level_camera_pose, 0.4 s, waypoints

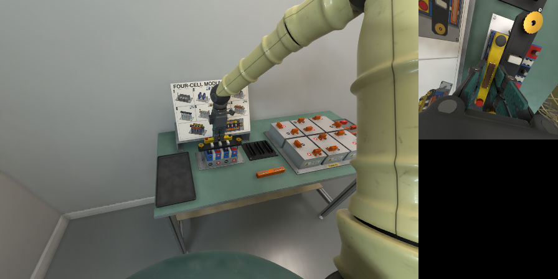R 46 504 610, 0 100 1, 22 1 -98, 19. Base. Camera 627, 0 65 76, 100 0 0
R512626402500600501522501402019 B500500500

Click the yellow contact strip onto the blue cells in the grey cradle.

R512626402501600501522500402034
